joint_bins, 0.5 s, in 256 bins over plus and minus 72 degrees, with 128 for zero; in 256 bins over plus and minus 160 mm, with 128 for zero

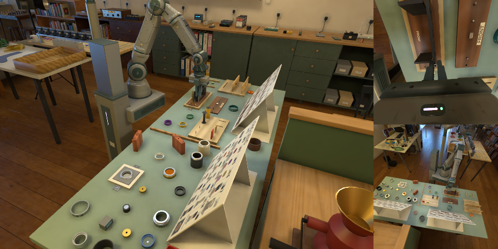R joints 41 18 -32 125 16 41 -95, 204 -361 75, 2 1 -100, 20 -98 0, 8. Torso joints 489. Base. Camera -871 -1046 680, 68 49 -54, 59 -81 2

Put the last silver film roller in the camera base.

128 128 128 128 128 128 128 42 128 128 128 128
